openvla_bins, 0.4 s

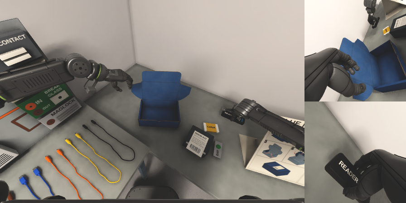R 471 87 686, 15 70 70, 53 -65 54, 39, tips 13 13 104, 18 65 105, 3 65 105, -11 65 102, -23 71 92. L -125 -60 536, 13 47 87, -93 36 -6, 29, tips 12 -18 104, 18 -60 105, 3 -60 105, -11 -61 102, -23 -63 92. Base. Head 0 50. Camera 665, 0 -64 -77

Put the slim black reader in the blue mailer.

74 118 110 130 91 86 76 128 128 128 128 128 128 128 128 128 128 128 128 128 128 128 128 128 128 128 128 128 93 128 128 128 128 128 128 128 128 128 128 128 128 128 128 128 128 128 128 128 128
